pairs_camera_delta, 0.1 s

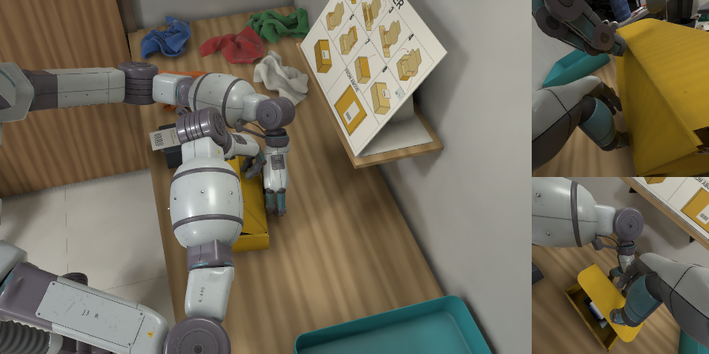R -80 -9 1319, -15 63 76, 85 -30 42, 51, tips 21 22 153, 30 93 154, 6 94 154. L 9 64 1463, -10 64 77, -21 -76 61, 52, tips 21 -22 152, 30 -94 154, 6 -95 154. Base. Camera 1239, 0 -63 -78

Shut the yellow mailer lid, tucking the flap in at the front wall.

R: position x=+3 y=+1 z=+12 rotation rx=+0.2 ry=-1.0 rz=+1.2 grip=+1 thumb thumb_x=+0 thumb_y=+1 thumb_z=+0 index index_x=+0 index_y=-1 index_z=+0 middle middle_x=+0 middle_y=+1 middle_z=+0 | L: position x=-2 y=+2 z=+1 rotation rx=+0.0 ry=+0.0 rz=-0.1 grip=+1 thumb thumb_x=+0 thumb_y=+1 thumb_z=+1 index index_x=+0 index_y=+0 index_z=+0 middle middle_x=+0 middle_y=+0 middle_z=+0 | base forward=+0 left=+0 turn_left=+0.0
